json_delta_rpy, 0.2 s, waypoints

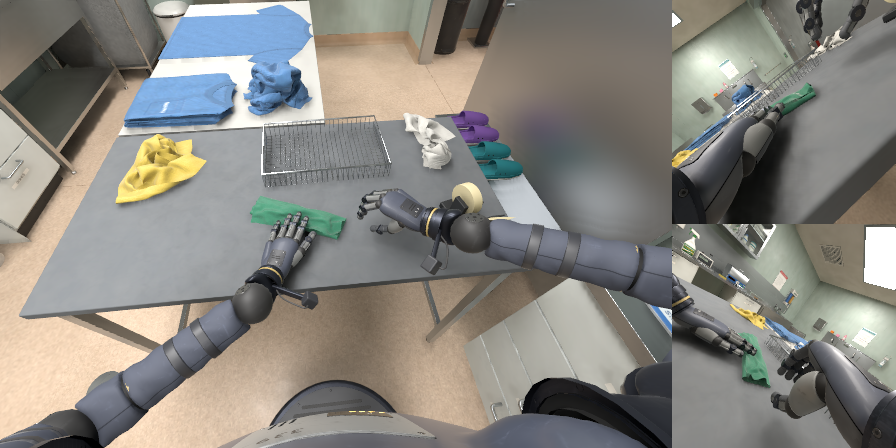R 499 -122 911, 34 46 -82, 59 58 57, 26, tips 15 26 124, 21 67 125, 4 67 125, -13 68 122, -28 69 109. L 487 54 797, 40 -18 -90, -87 23 -43, 30, tips 55 -104 75, 27 -144 97, 5 -154 102, -18 -145 98, -40 -123 86. Base. Head -6 54. Camera 122 -7 1438, 58 -6 -81, -10 -99 0

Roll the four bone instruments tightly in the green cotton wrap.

{"right": {"position": {"x": 0.2, "y": 0.0, "z": -0.1}, "thumb": {"thumb_x": 0.5, "thumb_y": -0.4, "thumb_z": 0.0}, "index": {"index_x": 0.0, "index_y": -0.1, "index_z": 0.0}, "middle": {"middle_x": -0.3, "middle_y": 0.8, "middle_z": 0.6}, "ring": {"ring_x": -0.2, "ring_y": 0.2, "ring_z": 0.1}, "little": {"little_x": 0.1, "little_y": 0.1, "little_z": 0.0}}, "left": {"position": {"x": 2.4, "y": -0.6, "z": -1.1}, "rotation": {"roll": 0.1, "pitch": 0.3, "yaw": 0.0}, "grip": 0.30, "thumb": {"thumb_x": 0.0, "thumb_y": 0.2, "thumb_z": 0.3}, "index": {"index_x": 0.0, "index_y": 0.1, "index_z": -0.3}, "middle": {"middle_x": 0.1, "middle_y": 1.5, "middle_z": 1.7}, "ring": {"ring_x": 0.0, "ring_y": -1.5, "ring_z": -2.0}, "little": {"little_x": 0.0, "little_y": -0.1, "little_z": -0.1}}, "head": {"pan": -0.2, "tilt": 0.0}}
